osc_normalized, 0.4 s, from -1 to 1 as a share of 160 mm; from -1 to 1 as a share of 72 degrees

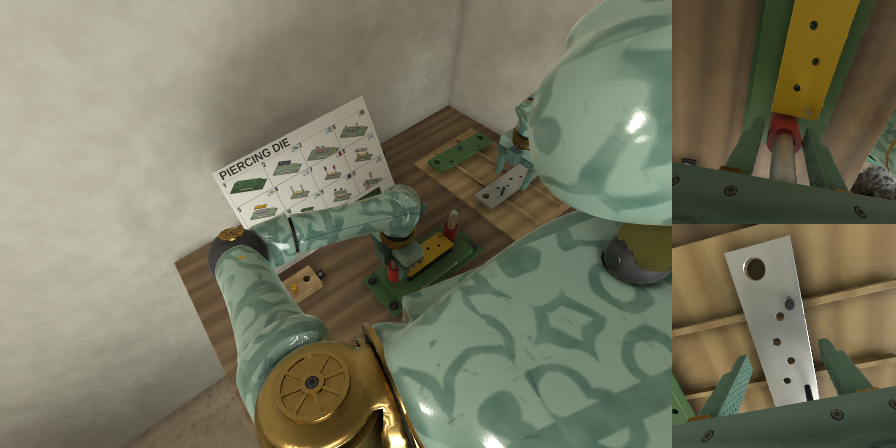R 499 -385 43, 0 0 -100, -96 -27 0, 72. L 354 29 70, 0 1 -100, -97 -26 0, 42. Base. Camera -12 215 779, 60 -12 -79, -33 -94 -12

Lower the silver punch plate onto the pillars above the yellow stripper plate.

[0.001, 0.002, -0.139, 0.000, 0.000, 0.000, -0.30, -0.003, 0.005, 0.122, 0.000, 0.000, -0.007, 0.24, 0.000, 0.000, 0.000]
